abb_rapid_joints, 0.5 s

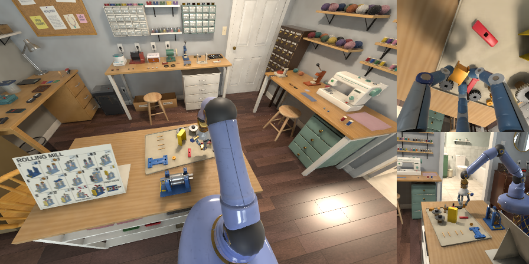R joints -6 42 -7 94 7 45 -6, 564 10 86, 0 0 -100, 100 3 0, 29, tips 0 -29 150, 16 10 147, -17 9 146. Torso joints 578. Base. Camera 21 137 784, 69 -12 -72, -17 -98 0
MoveAbsJ [-6.0,42.0,-6.9,94.0,6.7,44.6,-5.8], vmax, fine, tool0;
g_MoveTo 28.6;
Set_thumb [0.0,-28.7,150.0];
Set_index [16.1,9.9,146.6];
Set_middle [-17.0,9.2,146.2];
Set_torso [578.0];
Set_base [0.0,0.0,0.0];

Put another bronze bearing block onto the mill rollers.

MoveAbsJ [-8.7,26.3,-1.0,108.0,-1.1,44.8,-22.0], vmax, fine, tool0;
g_MoveTo 13.7;
Set_thumb [0.0,-20.0,147.8];
Set_index [15.5,3.7,145.2];
Set_middle [-16.0,2.6,144.7];
Set_base [0.0,-0.2,0.0];
